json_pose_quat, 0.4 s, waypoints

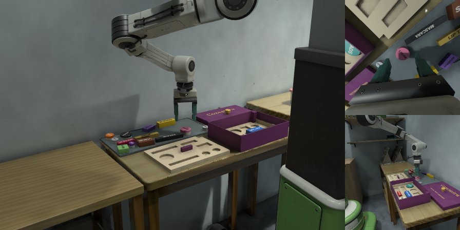R 705 4 82, -1 0 -100, 30 95 0, 65. Base. Camera -523 523 535, 89 -33 -31, -36 -93 -2
{"arm": {"position": [0.705, 0.004, 0.082], "rotation": [0.002, -0.151, -0.989, 0.002], "gripper": 0.065}, "base": [0.000, 0.000, 0.000]}

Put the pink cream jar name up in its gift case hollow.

{"arm": {"position": [0.705, 0.004, 0.029], "gripper": 0.055}}
